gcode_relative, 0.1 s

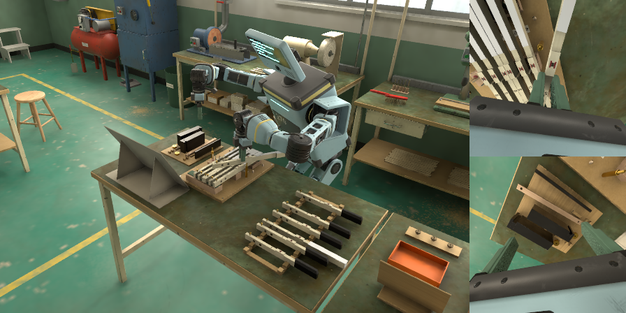R 490 -288 222, 0 0 -100, 35 94 0, 110. L 446 137 150, 0 0 -100, 8 100 0, 12. Base. Camera 1156 1461 1032, -39 -77 -50, -90 44 1

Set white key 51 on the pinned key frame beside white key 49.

T2 G91 G1 X14.0 Y-24.9 Z0.2 A0.1 B0.0 C4.1 S0.0
